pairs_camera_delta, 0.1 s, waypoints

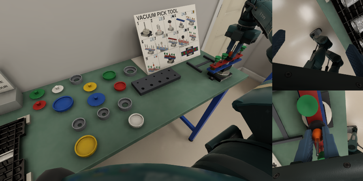R 456 -177 641, 0 72 69, 51 60 -62, 18. L -526 262 82, -1 70 71, 27 -68 68, 110. Base. Head -30 45. Camera 460, 0 -71 -71

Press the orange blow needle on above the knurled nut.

R: position x=+0 y=+0 z=+0 rotation rx=+0.5 ry=+0.2 rz=+0.3 grip=+33 | L: position x=+0 y=+0 z=+0 rotation rx=-0.1 ry=+0.4 rz=+0.0 | base forward=+0 left=+0 turn_left=+0.0 | head pan=+0.1 tilt=+0.0
